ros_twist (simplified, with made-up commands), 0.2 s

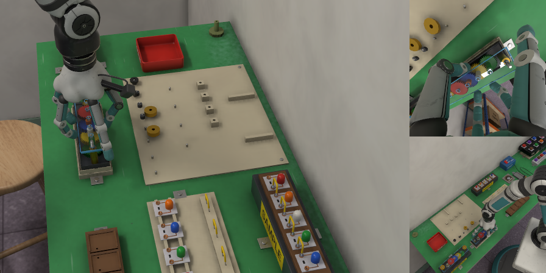R 401 30 66, -1 4 -100, -94 35 2, 54, tips 0 -36 147, 101 -33 139, 20 28 147, -20 28 146, -101 -33 138. Base. Camera 64 -922 904, 41 63 -66, 85 -53 1

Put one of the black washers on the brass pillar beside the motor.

twist: {linear: {x: 0.000, y: -0.001, z: 0.033}, angular: {x: 0.00, y: 0.00, z: 0.00}}
gripper: {position: 0.064}
thumb: {thumb_x: 0.000, thumb_y: -0.017, thumb_z: 0.000}
index: {index_x: 0.023, index_y: -0.005, index_z: -0.018}
middle: {middle_x: 0.017, middle_y: 0.024, middle_z: 0.000}
ring: {ring_x: -0.016, ring_y: 0.020, ring_z: 0.000}
little: {little_x: -0.027, little_y: -0.008, little_z: -0.017}
cmd_vel: {linear: {x: 0.000, y: 0.000}, angular: {z: 0.00}}
